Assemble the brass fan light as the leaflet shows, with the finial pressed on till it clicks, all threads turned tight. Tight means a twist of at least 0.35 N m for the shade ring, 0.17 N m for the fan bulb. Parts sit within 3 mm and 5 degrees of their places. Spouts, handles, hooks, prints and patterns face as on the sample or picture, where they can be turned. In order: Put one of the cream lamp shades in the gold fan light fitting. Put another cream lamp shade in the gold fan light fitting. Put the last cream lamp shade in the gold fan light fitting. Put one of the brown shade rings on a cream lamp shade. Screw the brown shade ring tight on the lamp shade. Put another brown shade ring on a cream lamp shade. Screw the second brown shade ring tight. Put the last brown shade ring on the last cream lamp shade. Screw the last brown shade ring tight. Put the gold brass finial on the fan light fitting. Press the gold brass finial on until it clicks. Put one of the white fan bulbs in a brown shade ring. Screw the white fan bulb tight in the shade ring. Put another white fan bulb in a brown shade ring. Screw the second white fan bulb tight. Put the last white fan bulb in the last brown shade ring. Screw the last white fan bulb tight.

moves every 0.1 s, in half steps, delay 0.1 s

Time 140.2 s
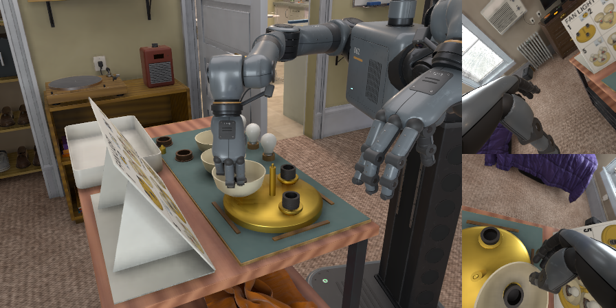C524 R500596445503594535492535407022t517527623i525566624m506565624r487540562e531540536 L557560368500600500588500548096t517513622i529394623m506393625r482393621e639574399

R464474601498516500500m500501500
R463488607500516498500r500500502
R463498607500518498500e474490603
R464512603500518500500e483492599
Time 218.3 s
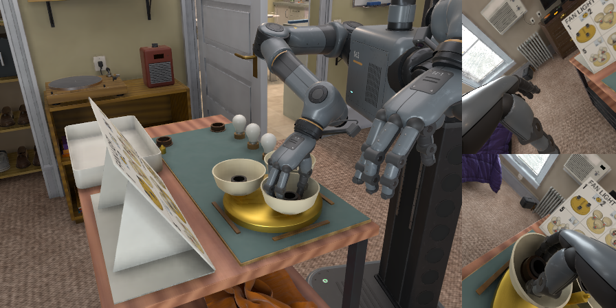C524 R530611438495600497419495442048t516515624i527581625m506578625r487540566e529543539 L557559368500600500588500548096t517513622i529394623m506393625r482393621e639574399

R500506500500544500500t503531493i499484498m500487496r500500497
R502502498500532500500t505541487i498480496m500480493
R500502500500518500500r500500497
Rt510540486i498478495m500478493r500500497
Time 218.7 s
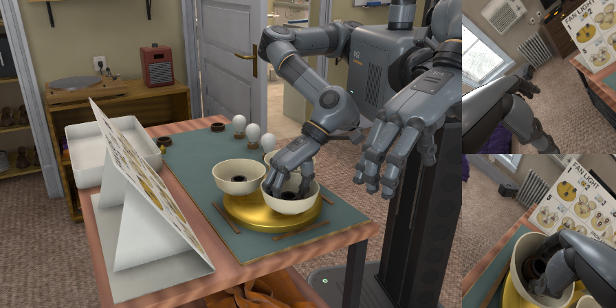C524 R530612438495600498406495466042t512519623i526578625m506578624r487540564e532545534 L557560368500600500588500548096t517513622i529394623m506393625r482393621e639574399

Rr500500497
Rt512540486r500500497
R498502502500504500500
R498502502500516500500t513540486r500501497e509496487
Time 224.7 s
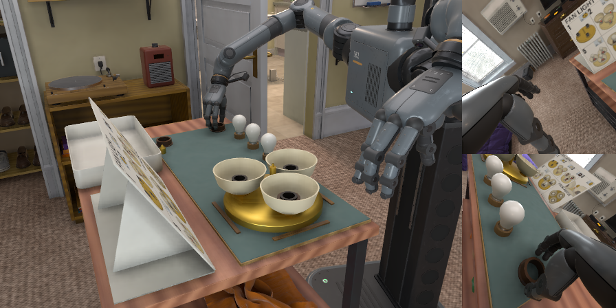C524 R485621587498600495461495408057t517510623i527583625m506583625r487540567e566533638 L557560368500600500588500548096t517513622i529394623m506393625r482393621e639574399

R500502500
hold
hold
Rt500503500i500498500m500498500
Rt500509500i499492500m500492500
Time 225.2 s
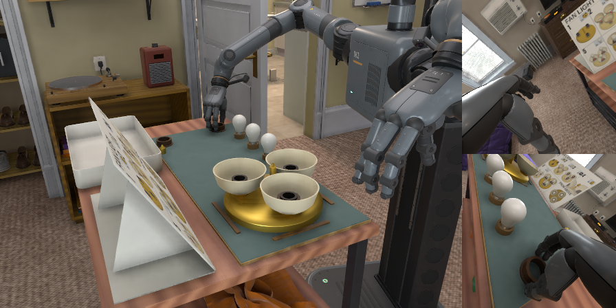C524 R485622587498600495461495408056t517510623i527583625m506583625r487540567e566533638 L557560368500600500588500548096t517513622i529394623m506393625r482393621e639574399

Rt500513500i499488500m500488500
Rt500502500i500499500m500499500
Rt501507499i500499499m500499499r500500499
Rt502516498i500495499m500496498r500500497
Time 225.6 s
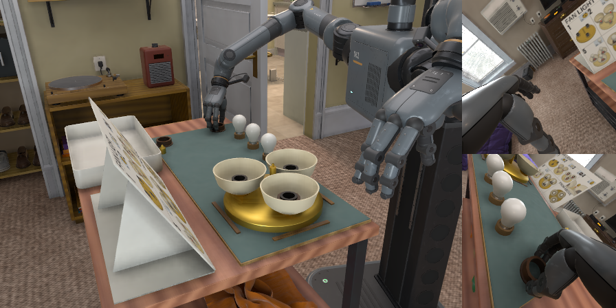C524 R485622587498600495461495408047t516515623i526579625m506578625r487540566e566533638 L557560368500600500588500548096t517513622i529394623m506393625r482393621e639574399

R500498498t502519497i499491499m500492498
R500488488500496500500r500500497
R501474472500490500500t501519497i499488499m500490498r500500497
R503468444500482500500i499488498r500500497
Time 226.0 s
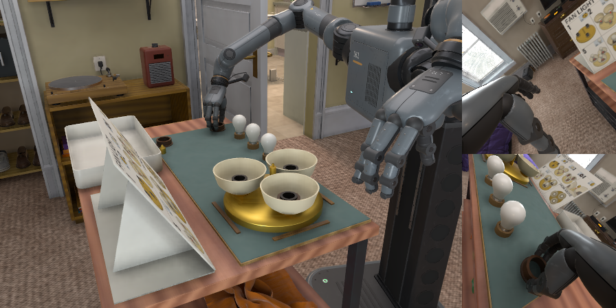C524 R485619584498600495464494407044t517517623i526578625m506578624r487540562e565533637 L557559368500600500588500548096t517513622i529394623m506393625r482393621e639574399

R506470420500476500500r500500497
R511472402500468500500t502520496r500500497e460492478
R514472395500464500500
R516474395500462500500
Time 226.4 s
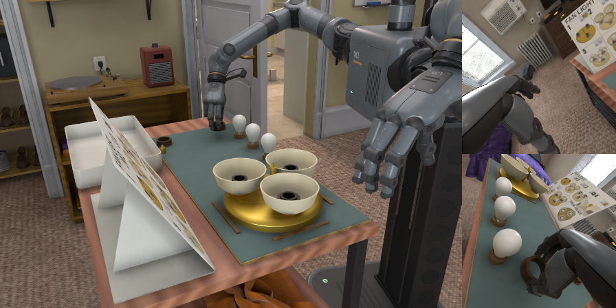C524 R487613564499600495486495401044t516517624i526577625m506577624r487540559e557532633 L557559368500600500588500548096t517513622i529394623m506393625r482393621e639574399

R520476400500462500500r500501499
R523478405500462500500e448498461
R524478407500462500500e448496455
R528478410500462500500r500501499e450498454
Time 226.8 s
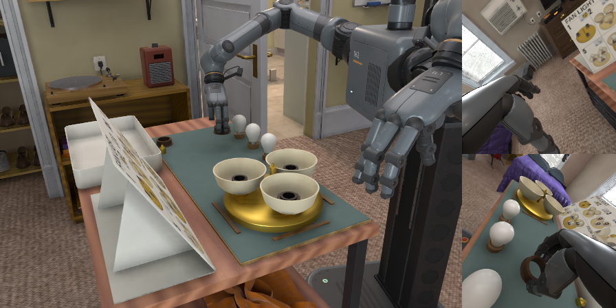C524 R491608544501600495514495401044t516517624i526577625m506577624r487541558e546532625 L557559368500600500588500548096t517513622i529394623m506393625r482393621e639574399

R529480412498462500500e454504454
R531480414498464500500e455504450
R535480417500462500500e456500444
R536478419500462500500e459498441
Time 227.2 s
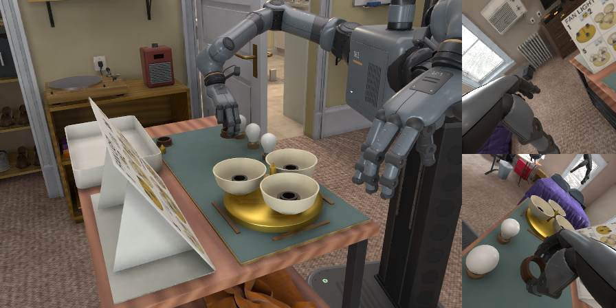C524 R498604525502600495541495409044t516517624i526577625m506577624r487542557e536532614 L557559368500600500588500548096t517513622i529394623m506393625r482393621e639574399

R538478420500462500500e461498437
R540478418500462500500
R546480419500462500500
R548480420498464500500
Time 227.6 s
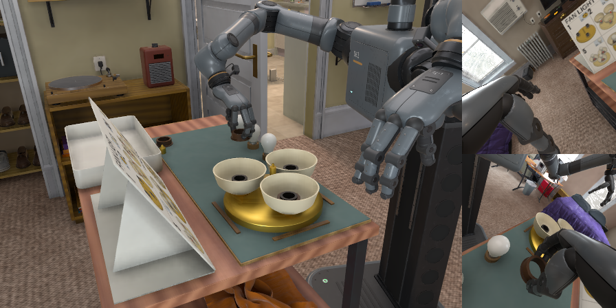C524 R507599508503600497566495425044t516517624i526577625m506577624r487542557e528532600 L557560368500600500588500548096t517513622i529394623m506393625r482393621e639574399

R550478420498464500500e474498424
R557478419500462500500e479494418
R561478418500462500500e482498413
R567482417500462500500e489500412
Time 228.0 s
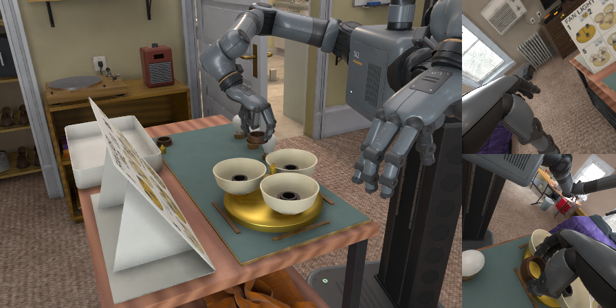C524 R519595490504600497584495446044t516517624i526577625m506577624r487542557e523532582 L557559368500600500588500548096t517513622i529394623m506393625r482393621e639574399

R569488420500464500500e493504409
R568502426500468500500e498510414
R561518437498472500500e501516423
R541532459498480500500
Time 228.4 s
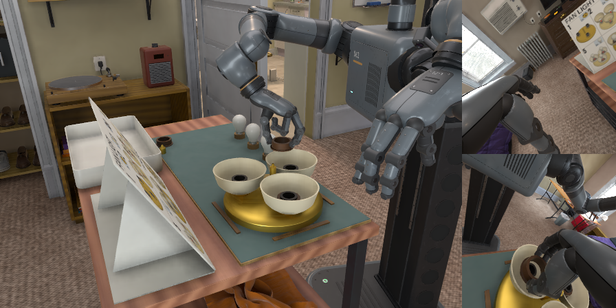C524 R533595474505600499595495468044t516517624i526577625m506577624r487542557e523534564 L557560368500600500588500548096t517513622i529394623m506393625r482393621e639574399

R518540483498490500500
R502530498
hold
hold
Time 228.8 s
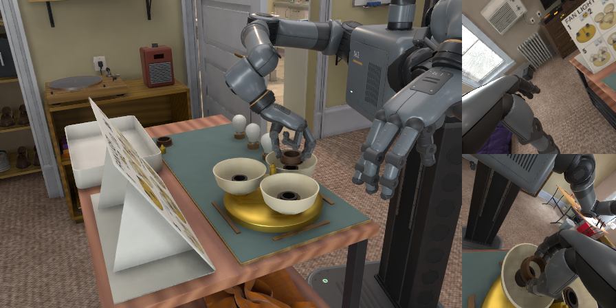C524 R535601472505600498596494472044t516517624i526577625m506577624r487542557e522537560 L556560368500600500588500548096t517513622i529394623m506393625r482393621e639574399

hold
R500508500
R498518502
R498522502502498500500
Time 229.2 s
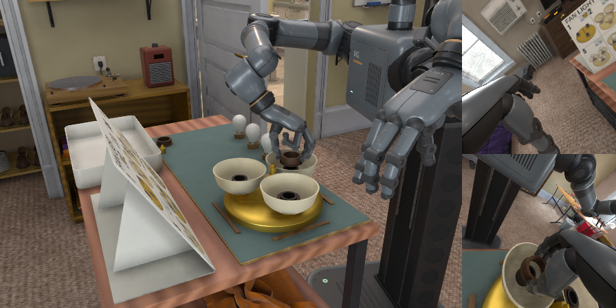C524 R535602472505600498596494472044t516517624i526577625m506577624r487542557e522538560 L557560368500600500588500548096t517513622i529394623m506393625r482393621e639574399

R500520500
R500516500500500500500
R500512500
R500508502
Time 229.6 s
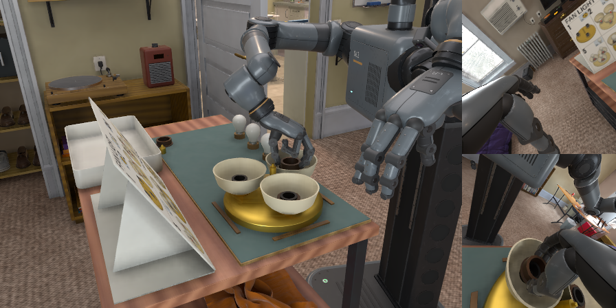C524 R534606472505600499596495473044t516517624i526577625m506577624r487542557e522541560 L557560368500600500588500548096t517513622i529394623m506393625r482393621e639574399

hold
Rt503521496r500501499
hold
hold
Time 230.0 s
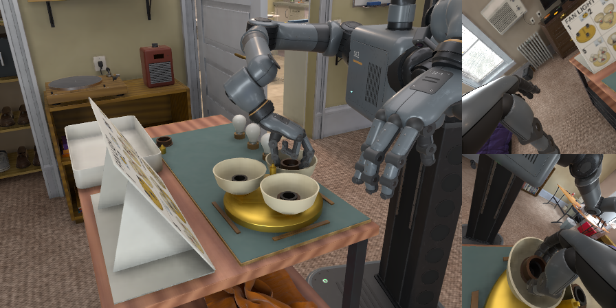C524 R534607472505600499596495473044t517517624i526577625m506577624r486543556e522541560 L557560368500600500588500548096t517513622i529394623m506393625r482393621e639574399

hold
Re496534509
Re494558511
Re496568509 Le498502500
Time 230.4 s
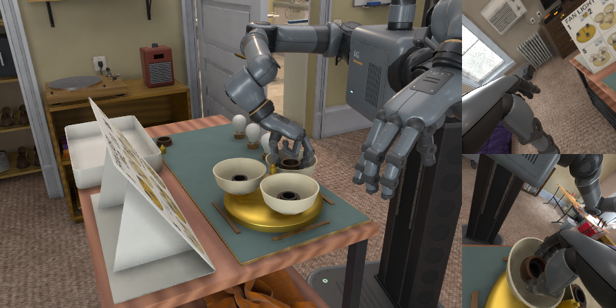C524 R535607472505600499596494473044t517517624i526577625m506577624r486543556e521547561 L557560368500600500588500548096t517513622i529394623m506393625r482393621e639575399

Re500570508
R500502500e503560505
R500510500e504536503
R500514500
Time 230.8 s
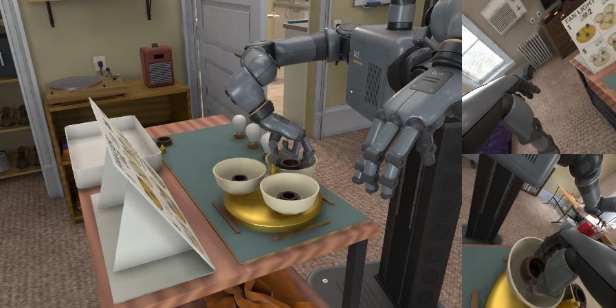C524 R535607472505600499596495473044t517517624i526577625m506577624r486543556e522559562 L557560368500600500588500548096t517513622i529394623m506393625r482393621e639575399

R500514500
R500510500
R500506500
R500502502500506500500
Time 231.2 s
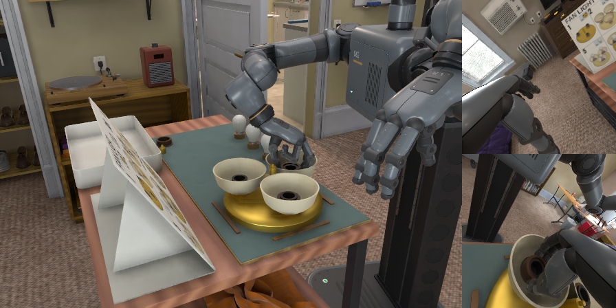C524 R535609472505600499596495473043t517517624i526578625m506577624r486543556e522560562 L557560368500600500588500548096t517513622i529394623m506393625r482393621e639574399

R500502502500518500500
R500504502500538500500
R499502504500566500500
R499502504500588500500e496478585
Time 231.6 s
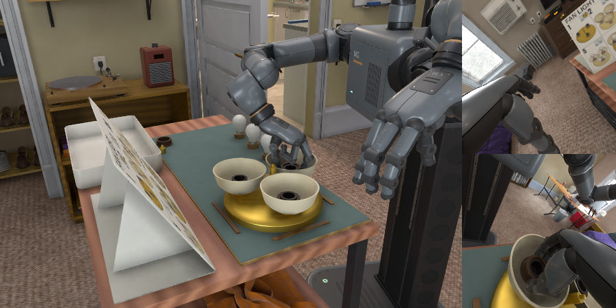C524 R535609472504600498585496447043t517517624i526578624m506577624r486543556e521560570 L557560368500600500588500548096t517513622i529394623m506393625r482393621e639574399

R499504504498596500500
R497502504498594500500
R498502502498586498500
R498500502498580498500e503472535
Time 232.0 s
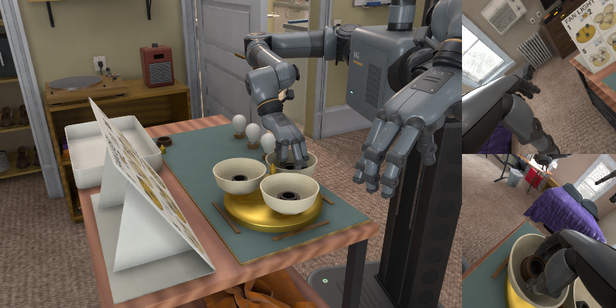C524 R535610472501600496533496406043t517518624i526578624m506577624r486543556e522552585 L557559368500600500588500548096t517513622i529394623m506393625r482393621e639575399

R498500502498578500500
R498498500498582500500
R498496500498588500500
R498496498498592500500e498544469
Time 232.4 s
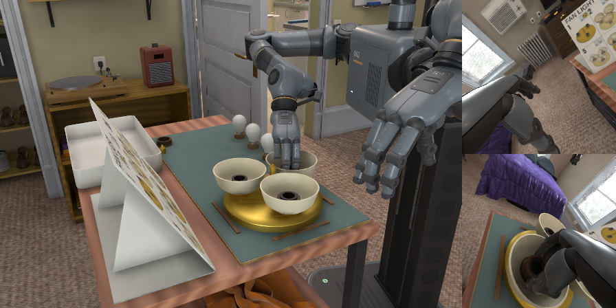C524 R535609472499600496474496404043t518517624i526578624m506577624r486543556e522556587 L557560368500600500588500548096t517513622i529394623m506393625r482393621e639574399

R498496498498596500500
R499496496498598502500t500520496
R499494496500600502500e500524404
R499496496500598500500
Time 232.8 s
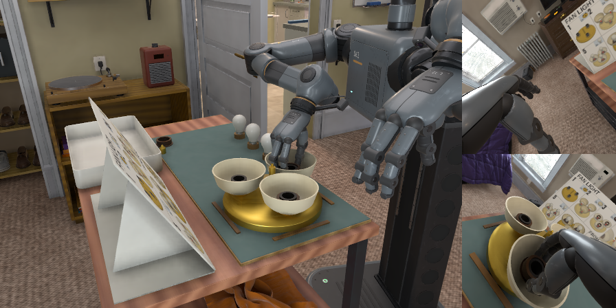C524 R535609472496600497417495445043t517517624i526578625m506577624r486543556e522564572 L557559368500600500588500548096t517513622i529394623m506393625r482393621e639574399

R500496498500598500500e508488398
R502496498500598500500e511446392
R502496500502590500500e515428403
R502496500502568500500e516436430
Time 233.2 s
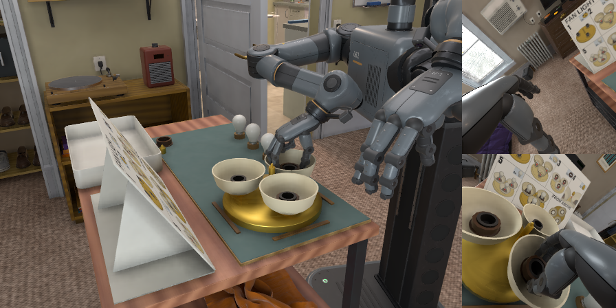C524 R535609472495600500401495511043t516517624i526577624m506577624r486543556e524557551 L557560368500600500588500548096t517513622i529394623m506393625r482393621e639574399

R502496502502544500500e511450455
R502494502500522500500
hold
hold
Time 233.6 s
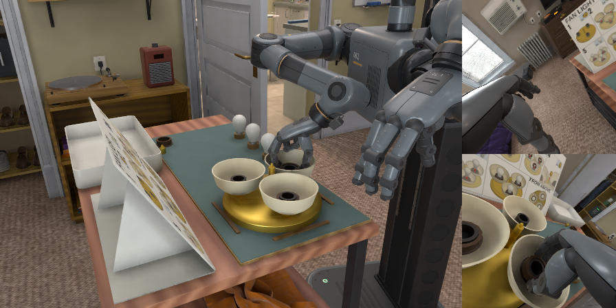C524 R535609472495600502405495532043t516517624i526577625m506577625r486543556e526551545 L556560368500600500588500548096t517513622i529394623m506393625r482393621e638575398

hold
R502498502500498500500t501512498i500494499m500495499e498488502
Rt500502500i500499500m500499500e500478500
R502498502500498500500t500499500i500501500m500501500
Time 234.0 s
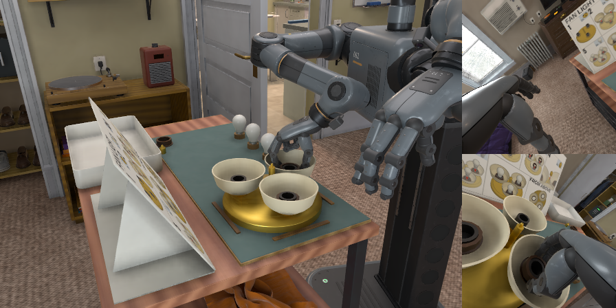C524 R535609472495600502405495531045t516516624i526578625m506577625r486543556e526548545 L557560368500600500588500548096t517513622i529394623m506393625r482393621e639574399

R502496502500496500500t500499500i500501500m500501500e500480502
R502490502500490500500t500498500i500502500m500502500e499470506
R502482500500480500500t500498500i500502500m500503500e500454510
R502480500500458500500t500497500i500502500e497446528
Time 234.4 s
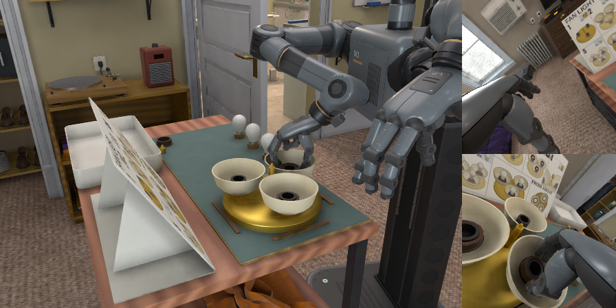C524 R535607472495600501403495523049t516514624i527581625m506580625r486543556e526542547 L557560368500600500588500548096t517513622i529394623m506393625r482393621e639574399

R502484500500434500500i500501500r500499504e490456551
R500490502500414500500t500499500r500499505e483476578
R499496504500400500500i500499500r500500506e480496600
R500500502498392500500r500499505
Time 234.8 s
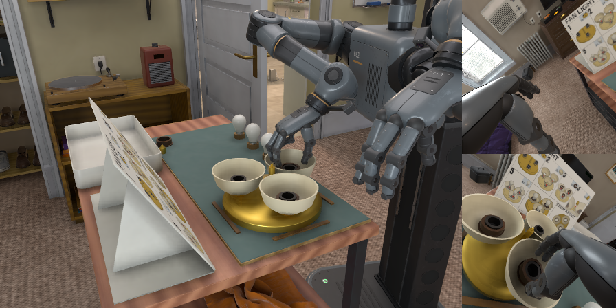C524 R535605472495600499406495465052t516512624i527581625m506581625r487542561e523536562 L557560368500600500588500548096t517513622i529394623m506393625r482393621e639575399

R500500502498392500500r500499505e495498609
R500500502500392500500r500499504
R500500502500394500500e510480575
R500502502498408500500
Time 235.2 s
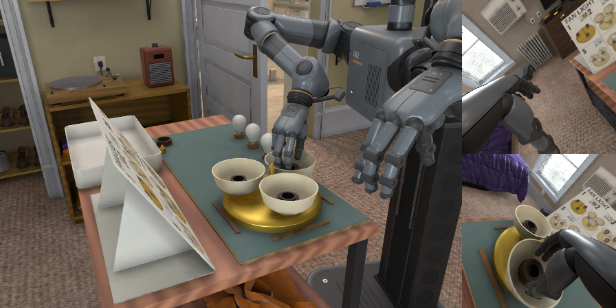C524 R535605472498600497459496409052t516512624i527581625m506581625r487541566e523534581 L557560368500600500588500548096t517513622i529394623m506393625r482393621e639575399

R498500500498424500500
R498500500498434498500
R496498499500440498500e515444476
R496498497500446500500e501490486
